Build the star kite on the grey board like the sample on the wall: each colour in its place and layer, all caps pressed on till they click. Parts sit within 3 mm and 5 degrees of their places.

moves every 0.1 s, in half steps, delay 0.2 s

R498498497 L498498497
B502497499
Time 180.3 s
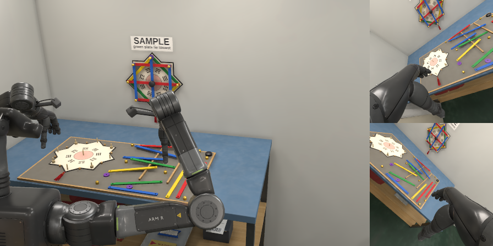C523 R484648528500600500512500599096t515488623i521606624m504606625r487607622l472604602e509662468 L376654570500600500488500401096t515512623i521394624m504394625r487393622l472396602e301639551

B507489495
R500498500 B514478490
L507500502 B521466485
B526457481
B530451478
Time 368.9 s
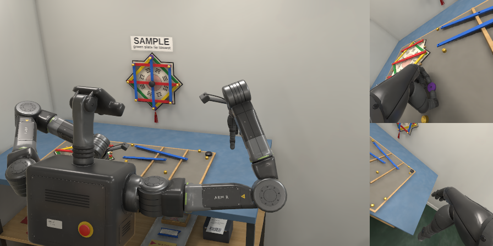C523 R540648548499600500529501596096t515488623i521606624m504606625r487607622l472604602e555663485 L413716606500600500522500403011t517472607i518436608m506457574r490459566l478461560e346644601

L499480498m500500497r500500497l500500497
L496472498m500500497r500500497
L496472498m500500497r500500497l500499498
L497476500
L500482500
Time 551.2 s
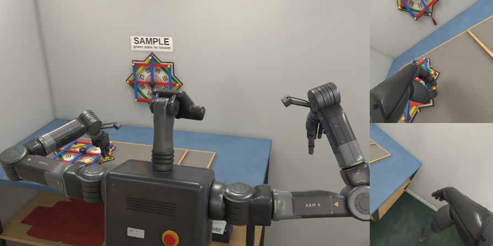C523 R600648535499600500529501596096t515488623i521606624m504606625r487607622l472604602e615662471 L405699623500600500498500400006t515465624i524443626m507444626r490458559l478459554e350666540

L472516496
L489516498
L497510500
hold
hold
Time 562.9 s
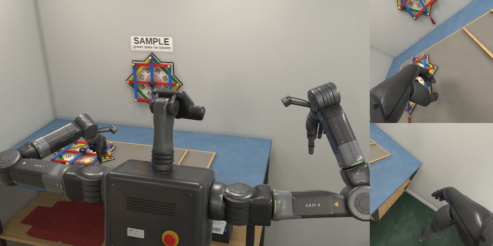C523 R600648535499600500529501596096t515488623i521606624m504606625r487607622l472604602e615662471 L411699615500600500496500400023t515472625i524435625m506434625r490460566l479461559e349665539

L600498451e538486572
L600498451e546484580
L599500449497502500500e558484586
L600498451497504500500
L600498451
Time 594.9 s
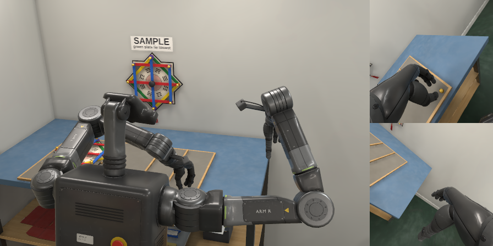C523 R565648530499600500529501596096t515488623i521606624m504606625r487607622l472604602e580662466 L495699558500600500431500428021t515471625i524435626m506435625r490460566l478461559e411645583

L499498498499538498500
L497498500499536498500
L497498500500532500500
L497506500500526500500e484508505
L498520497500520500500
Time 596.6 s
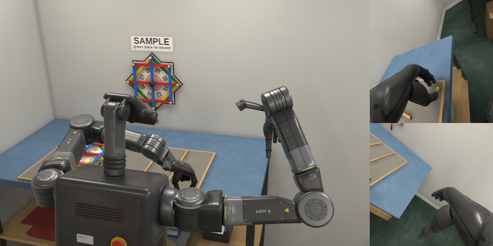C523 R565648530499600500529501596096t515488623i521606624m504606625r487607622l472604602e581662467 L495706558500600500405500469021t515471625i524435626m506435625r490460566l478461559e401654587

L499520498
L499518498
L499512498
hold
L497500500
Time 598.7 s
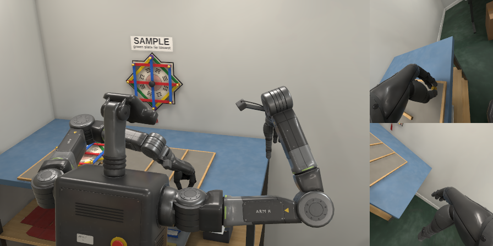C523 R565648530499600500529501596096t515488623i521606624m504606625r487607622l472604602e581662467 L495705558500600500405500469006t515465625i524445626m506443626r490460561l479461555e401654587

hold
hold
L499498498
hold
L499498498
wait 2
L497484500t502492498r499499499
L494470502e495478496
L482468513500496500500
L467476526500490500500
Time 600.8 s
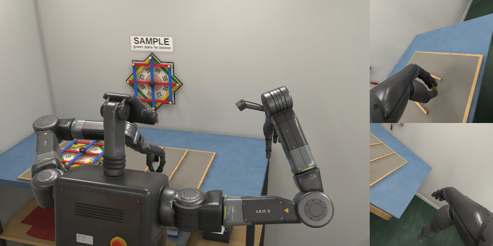C523 R565648530499600500529501596096t515488623i521606624m504606625r487607622l472604602e580662466 L466699586500600499420500440006t515465625i524445626m506443626r490458559l479460554e367653584

L415498577501474502500
L416498574500474500500
L415498577500474500500
L417498576500474500500
L417498576501472502500e462506476
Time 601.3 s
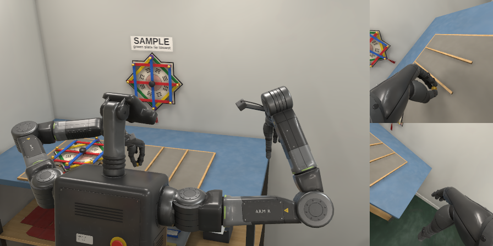C523 R565648530499600500529501596096t515488623i521606624m504606625r487607622l472604602e580662466 L443699607500600499438500422006t515465625i524445626m506443626r490458559l479460554e348656575

L416498574503472500500e468502476
L417498576503474500500e472502479
L417498576500474500500
L416498574500474500500
L416498574500472500500
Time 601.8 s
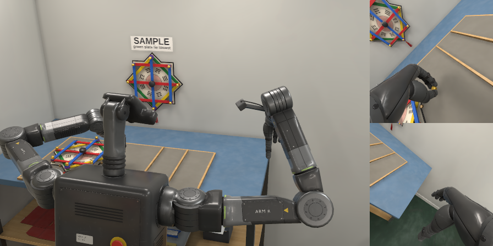C523 R565648530499600500529500596096t515488623i521606624m504606625r487607622l472604602e580662466 L422699627500600500458500409006t515465625i524445626m506443626r490458559l479460554e340658569

L417498576501472502500
L418498575501474502500
L418498575502474499500e500500500
L417498576502474499500e505496504
L417498573501474502500e513498511
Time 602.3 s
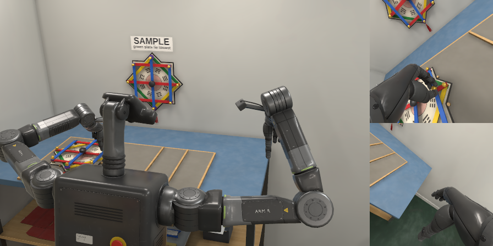C523 R565648530499600500529501596096t515488623i521606624m504606625r487607622l472604602e580662466 L401699646500600499480499402006t515465625i524445626m506444626r490458559l479460554e339659569

L418496575501474502500e522496516
L420498574501474502500
L418496575503472500500
L419500572501474502500
L425498570501474502500
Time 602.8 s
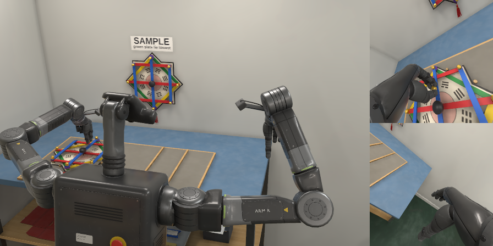C523 R565648530499600500529500596096t515488623i521606624m504606625r487607622l472604602e580662465 L380699666500600499503499400006t515465625i524445626m506444626r490458559l479460554e344659573

L437502559501478502500
L452506546503484500500
L472512526503492500500
L488516511503496500500
L497512502
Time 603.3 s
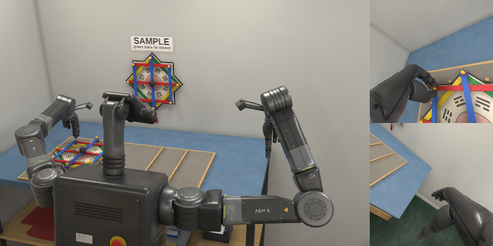C523 R565648530499600500529501596096t515488623i521606624m504606625r487607622l472604602e580662465 L364700681501600499521499402006t515465625i524445626m506444626r490458559l479460554e356660580

hold
hold
L502498499
hold
hold
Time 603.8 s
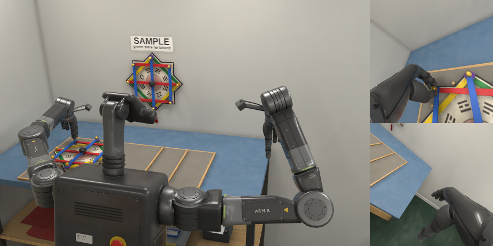C523 R565648530499600500529501596096t515488623i521606624m504606625r487607622l472604602e580662465 L363703682500600500522500403006t515465625i524445626m506444626r490458559l479460554e356661580

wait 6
L499500496
L500502493
L499506496
L500508497
L500508497t503492498i498506498
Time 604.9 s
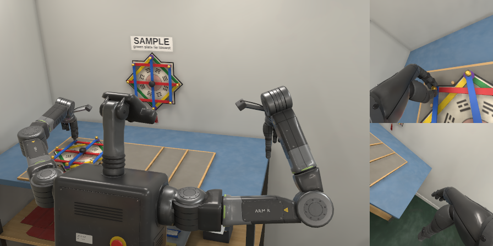C523 R565648530499600500529501596096t515488623i521606624m504606625r487607622l472604602e580662465 L363703681500600500522500403006t515465625i524445626m506444626r490458559l479460554e355661580

L500508497
hold
hold
L500502497
hold
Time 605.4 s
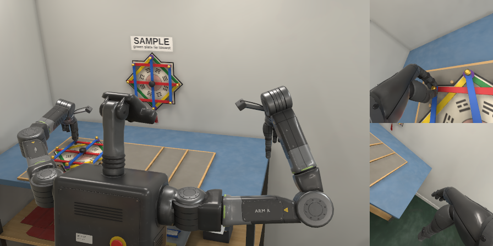C523 R565648530499600500529501596096t515488623i521606624m504606625r487607622l472604602e580662465 L364705681500600501522501403005t516465625i524445626m506444626r490458559l479460554e355662579

hold
Lt501494498i499504498m500503499
Lt500498500i500502500m500501500
Lt500501500i500499500m500499500
Lt500501500i500499500m500499500
Lt500502500i499498500m500498500
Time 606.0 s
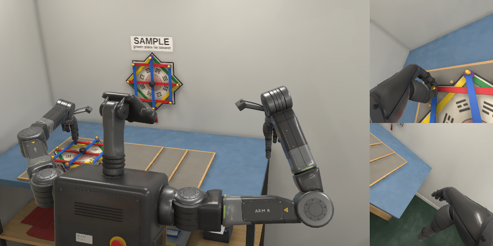C523 R565648530499600500529501596096t515488623i521606624m504606625r487607622l472604602e580662465 L364705681500600501522501403006t516465625i524444627m506443626r490458559l479460554e355662579

Lt500503500i499498500m500497500
Lt500506500i500493500m500494500r500500501l500500501
Lt500507499i500489499m500492499r500500502l500501502
Lt500507499i500493499m500496500r500499503l500501504
Li500498499m500499500r500499503l501501504
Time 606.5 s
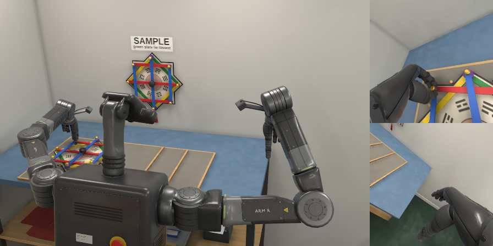C523 R565648530499600500529501596096t515488623i521606624m504606625r487607622l472604602e580662465 L364706681500600500522500402015t515469625i524439627m506438626r490458560l478460554e355662579

L497496500t500499500r500500502
L496492501t500497500i500502500m500501500r500500502
L496490501t500496500l500500501
Lr500501501l500500501
Lr500501501
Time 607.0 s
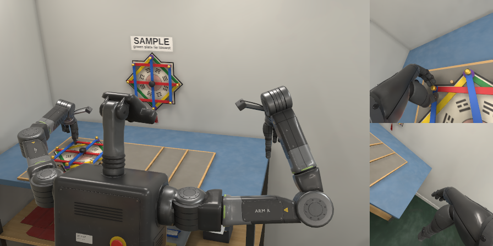C523 R565648530499600500529501596096t515488623i521606624m504606625r487607622l472604602e580662465 L363705681500600500522500403022t515473624i524435625m506435625r490458563l479461558e355662580

hold
Lt500496500i500506500m500505500r500501502
hold
L499496498i500506500m500506500
Lt499496500i500507499m500506499
Lm500506499
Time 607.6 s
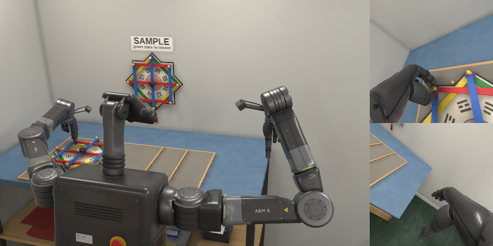C523 R565648530499600500529501596096t515488623i521606624m504606625r487607622l472604602e580662465 L363705681500600500522500403013t516468624i524440626m506439626r490459566l479461559e355662580

Lt500501500i500501500m500505500
L500500497t501498499i499501499m500499500
L500504497t501491498i499504499m500502499r500500499
L499508498t501485495i498508497m500504497r500500497l501500497
L499510498
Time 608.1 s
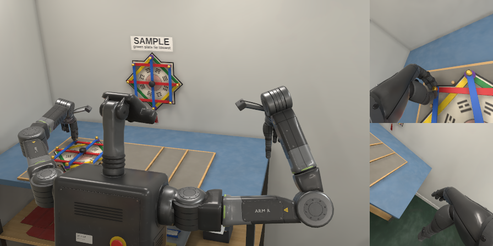C523 R565648530499600500529501596096t515488623i521606624m504606625r487607622l472604602e580662465 L363705682500600500522500403008t515467624i524444626m506445625r490460566l479461559e355662580

L499512498t502485495i498509497m499506497r500500497
L499514498t503484495i498509497m499506497r500500497l501500497
L499514498t503482494i498510496m499507497
Lr500500497
Lr500500497l500500498
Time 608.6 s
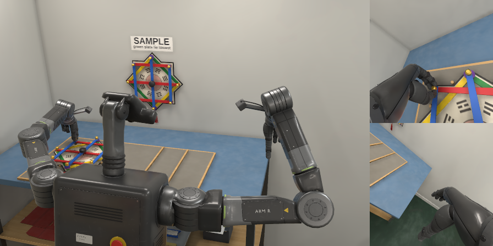C523 R565648530499600500529500596096t515488623i521606624m504606625r487607622l472604602e580662465 L363706681500600501522501403004t514465624i524445626m506446624r490460562l479461556e355662580

Ll500500498
Lr500499497l500499498
hold
L497506500t503485495i497508497m500504498l500499499
L497500500t502489497i498506498m500503499
Lt501496499i500502499m500501499
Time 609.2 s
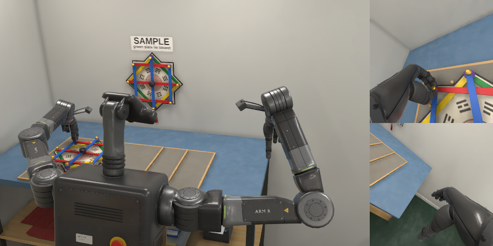C523 R565648530499600500529501596096t515488623i521606624m504606625r487607622l472604602e580662465 L363706681500600501522501403004t514465624i524445625m506446624r490459557l479460552e355662580

Lt500500499i501500500m500499500r500500501l500501501
Lt500501500i500499500
Lt500501500i500498500m500498500
Lt500501500i500497500m500497500
Lt501505500i500492500m500492501r500500501l501500501
Lt501508500i500491500m500491501r500501504l501501502
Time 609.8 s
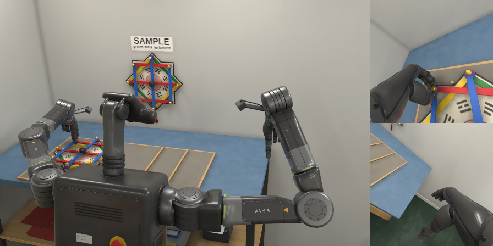C523 R565648530499600500529501596096t515488623i521606624m504606625r487607622l472604602e580662465 L363706682500600500522500402008t513467624i525443625m506445624r490459558l478461553e356662580

Lt502509500i499493500l500500505
Lt501508501r500501503l500500504
Lt501505501r500500502l500500502
L500498497m501499500r500500502l500500502
Lt501498500i500503500m501502500r500499504l500500502
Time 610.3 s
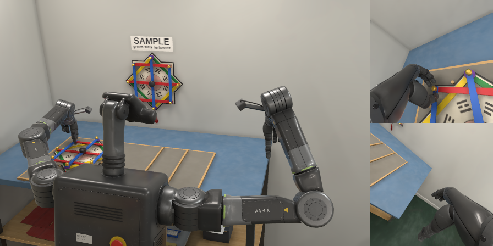C523 R565648530499600500529501596096t515488623i521606624m504606625r487607622l472604602e580662465 L363706682500600500522500403025t515475624i524434625m506435625r490460562l479461557e355662580

Lt500495500i500505500m500504500
Li500505500
Lt500495500i500505500m500504500
Lt500495500i500505500m500504500
Lt500495500i500505500m500504500
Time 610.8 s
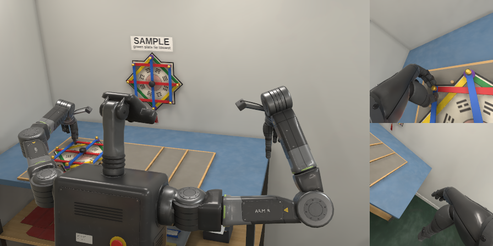C523 R565648530499600500529501596096t515488623i521606624m504606625r487607622l472604602e580662465 L363706681500600500522500403018t515472624i524439625m506439625r491459566l478461559e355662580

Lt500495500i500506500m500504500
Lt500495500i500502500m500504500
Lt500494500i500500499m500504500
Lt500494500m500500501
Lt501496499i499505499m500501499
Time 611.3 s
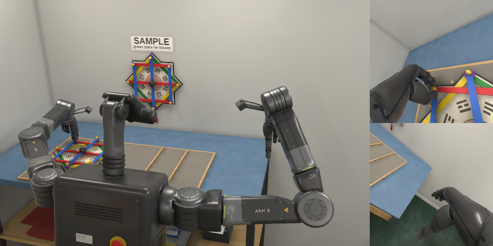C523 R565648530499600500529501596096t515488623i521606624m504606625r487607622l472604602e580662465 L363706682500600500522500403009t515467625i524443626m506444625r491459566l478461559e355662580

Lt501493497i499508498m500504497r500500498l501500499
Lt501489496i498509498m500506497r499500497l501500497
Lt501488496
Lr500500497l501500497
Lr500500497
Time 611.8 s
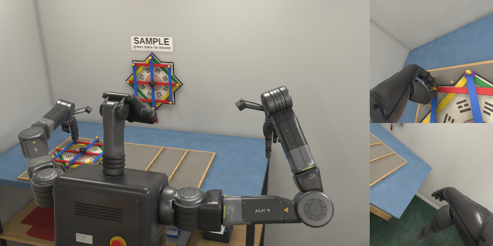C523 R565648530499600500529501596096t515488623i521606624m504606625r487607622l472604602e580662465 L363706682500600500522500403006t515466624i524445626m507445625r490459564l479461557e355662580

Ll501499498
L499496498r500500497l500500498
L499492498
L499492498r500499497l500500498
L499492498500500500500
hold
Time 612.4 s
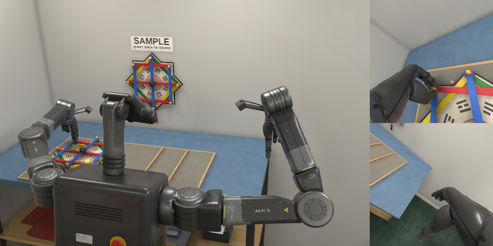C523 R565648530499600500529501596096t515488623i521606624m504606625r487607622l472604602e580662465 L363705682500600500522500403006t515466624i524445626m507445625r490460559l479461554e355662580

Lr500499498l500499499
hold
hold
Lr499499499l500499499
Lt502485495i498508497m499506497
L499502498t503477491i497512495m499510495r500499500l500499500
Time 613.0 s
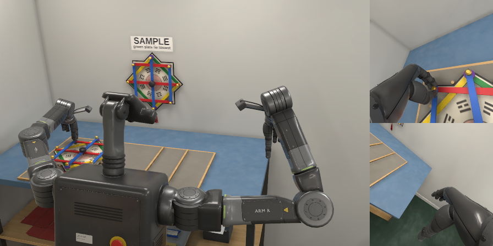C523 R565648530499600500529501596096t515488623i521606624m504606625r487607622l472604602e580662465 L363705682500600500522500403006t515466624i524445626m507445625r490458556l478459551e356662580

L499504498t503479492i498510496m499509495
L498504497t501493498i499503499m500503499
Lt500501500i500499500m500499500
Lt500502500i500498500m500498500r500501500l500501500
Lt500503500i500498500m500497500
Lt500503500i500498500m500497500
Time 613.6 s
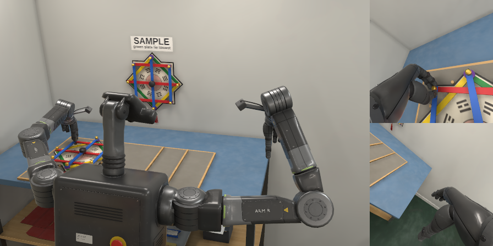C523 R565648530499600500529501596096t515488623i521606624m504606625r487607622l472604602e580662465 L363706682500600500522500403008t515467624i524443626m506444625r490457557l478458551e355662580

Lt500506500i500493500m501493500r500500501l501500501
Lt500508500i499491499m500493500r500501504l500500503
Li499494499r500501503l500501503
Lt500505500r500501506l501502506
L502496499
L500484497r500500504e501486502
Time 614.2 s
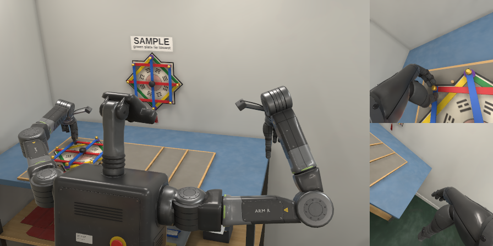C523 R565648530499600500529501596096t515488623i521606624m504606625r487607622l472604602e580662465 L363706681500600500522500403024t515474624i523435625m506436625r490459560l478460554e355662580

L499466496l500500502
L493446483500506500500t500497500r500500502
L488434464500512500500t500501500i500495500m500494500
L477436438500522500500t500507500i500489500m500488500
L468444416500528500500t500513500i500484500m500484500
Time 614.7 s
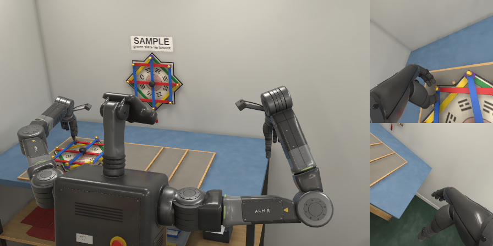C523 R565648530499600500529501596096t515488623i521606624m504606625r487607622l472604602e580662466 L363700681500600500521500402026t515476624i523435625m506435625r490459565l479461559e354659579

L465448404499534498500t500517500i500483500m500483500
L465446402499536498500t500514500i500486500m500486500
L465446402499536498500
L467448405499534498500
L472454414499530498500
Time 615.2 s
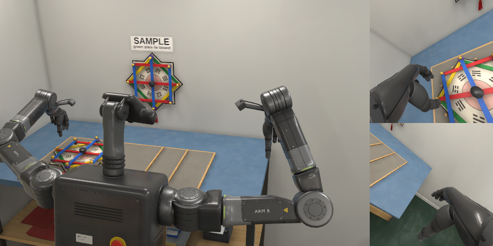C523 R565648530499600500529501596096t515488623i521606624m504606625r487607622l472604602e580662466 L356686661500600500497500400063t515492624i523414625m506414625r490459566l479461559e334657563

L477460428500526500500
L483472450498518501500
L490484470497512500500
L497492485
L497496492
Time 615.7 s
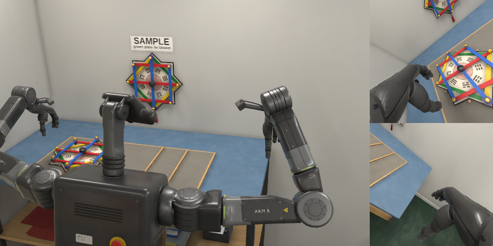C523 R565648530499600500529501596096t515488623i521606624m504606625r487607622l472604602e580662466 L349675641500600501473501404070t514496624i523411625m506411625r490459566l479461559e323659550

hold
L500496497
hold
hold
hold
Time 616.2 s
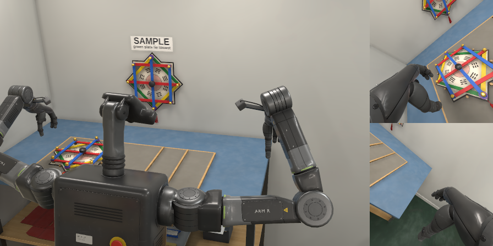C523 R565648530499600500529501596096t515488623i521606624m504606625r487607622l472604602e580662466 L348675640500600500471500404070t514496624i523411625m506411625r490459566l479461559e322659549

hold
hold
hold
hold
hold
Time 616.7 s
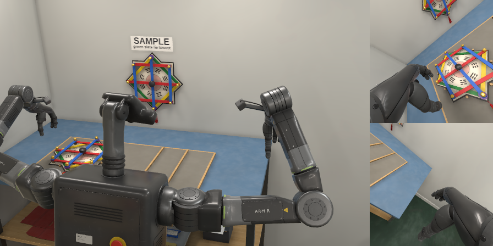C523 R565648530499600500529501596096t515488623i521606624m504606625r487607622l472604602e580662466 L348675640500600500471500404070t514496624i523411625m506411625r490459566l479461559e323659549

done
